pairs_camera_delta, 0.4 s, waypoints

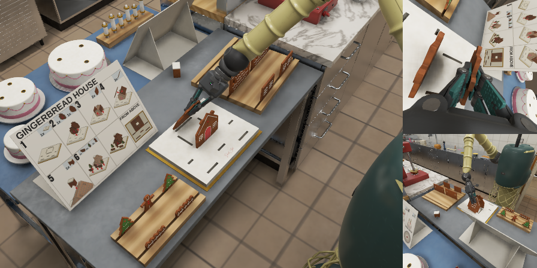R -33 -87 1345, -64 70 32, -72 -69 7, 7. Camera 1082, -1 -65 -76

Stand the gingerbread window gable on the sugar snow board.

position x=+1 y=+5 z=+7 rotation rx=-0.5 ry=-0.2 rz=-1.0 grip=+1
